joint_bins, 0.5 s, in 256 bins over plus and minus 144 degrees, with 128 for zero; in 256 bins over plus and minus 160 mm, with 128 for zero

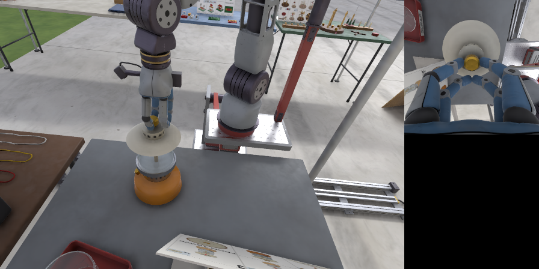R joints 39 1 117 0 62 141, 613 -251 276, 0 0 -100, -100 0 0, 26, tips 19 -20 147, 18 21 147, -18 8 143, -18 -7 143. Torso joints 346. Base. Camera 1047 -144 623, -75 0 -66, -6 99 8

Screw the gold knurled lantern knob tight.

130 128 129 128 128 74 77 128 122 128 128 133 128 128 141 131 128 114 131 128 128 128 128
